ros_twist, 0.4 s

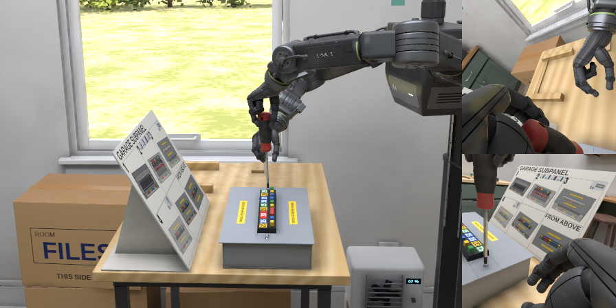R 511 10 115, -3 59 -81, 94 28 17, 18, tips 13 24 104, 20 54 105, 5 55 105, -8 34 56, -18 33 50. L 548 144 246, 0 1 -100, -56 83 1, 26, tips 12 -20 104, 20 -58 105, 5 -58 105, -8 -36 47, -18 -35 43. Base. Camera 861 1698 619, -14 -95 -27, -99 15 -1

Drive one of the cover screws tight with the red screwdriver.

right_twist: {linear: {x: 0.000, y: -0.001, z: 0.000}, angular: {x: 0.00, y: 0.00, z: 0.00}}
right_gripper: {position: 0.018}
right_thumb: {thumb_x: 0.000, thumb_y: 0.000, thumb_z: 0.000}
right_index: {index_x: 0.000, index_y: 0.000, index_z: 0.000}
right_middle: {middle_x: 0.000, middle_y: 0.000, middle_z: 0.000}
right_ring: {ring_x: 0.000, ring_y: 0.000, ring_z: 0.000}
right_little: {little_x: 0.000, little_y: 0.000, little_z: 0.000}
left_twist: {linear: {x: -0.015, y: 0.007, z: -0.003}, angular: {x: 0.02, y: 0.00, z: 1.88}}
left_gripper: {position: 0.011}
left_thumb: {thumb_x: 0.000, thumb_y: 0.000, thumb_z: 0.000}
left_index: {index_x: 0.000, index_y: 0.000, index_z: 0.000}
left_middle: {middle_x: 0.000, middle_y: 0.000, middle_z: 0.000}
left_ring: {ring_x: 0.000, ring_y: 0.000, ring_z: 0.000}
left_little: {little_x: 0.000, little_y: 0.000, little_z: 0.000}
cmd_vel: {linear: {x: 0.000, y: 0.000}, angular: {z: 0.000}}
